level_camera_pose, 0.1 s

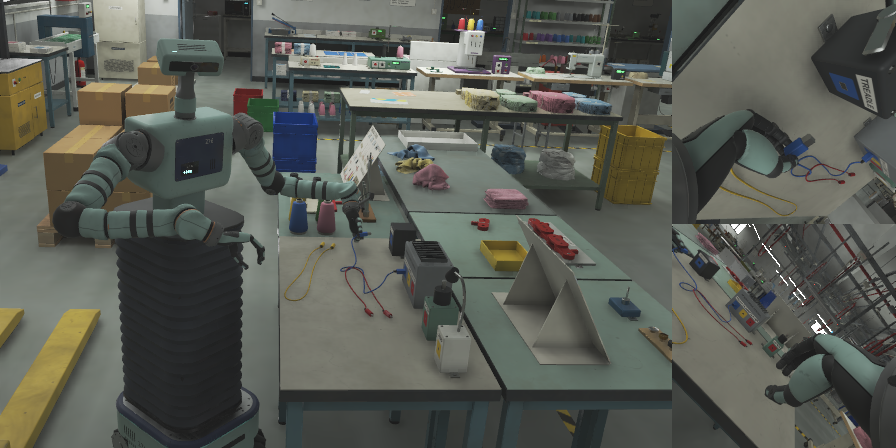R -182 713 1617, 42 90 4, 89 -42 17, 25, tips 12 21 104, 18 59 105, 4 58 105. L 134 845 2215, 17 1 -98, -2 -100 -1, 7, tips 12 -30 103, 18 -50 105, 4 -50 104. Base. Camera 914, 2 34 94, 100 -5 0
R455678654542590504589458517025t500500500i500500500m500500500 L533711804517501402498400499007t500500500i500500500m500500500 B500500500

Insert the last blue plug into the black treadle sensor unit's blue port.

R455678654542590504589458516025t501499500m500501500 L540717806520501402500400499000t502489496i500509497m500502499
